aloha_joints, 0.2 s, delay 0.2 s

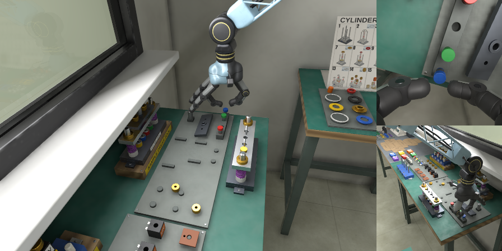R joints 31 64 25 72 -31 52 -23, 844 -240 62, -2 -1 -100, 91 41 -3, 21, tips 0 -24 158, 30 124 157, 0 21 160, -30 124 157. Torso joints 568. Camera 611 511 561, 37 -71 -60, -90 -42 -7
[0.537, 1.122, 0.445, 1.250, -0.541, 0.907, -0.393, 0.14, 0.000, -0.024, 0.158, 0.030, 0.124, 0.157, 0.000, 0.021, 0.160, -0.030, 0.124, 0.157, 0.568]

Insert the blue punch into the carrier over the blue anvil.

[0.534, 1.123, 0.442, 1.251, -0.543, 0.901, -0.389, 0.14, 0.000, -0.024, 0.158, 0.030, 0.124, 0.157, 0.000, 0.021, 0.160, -0.030, 0.124, 0.158, 0.568]
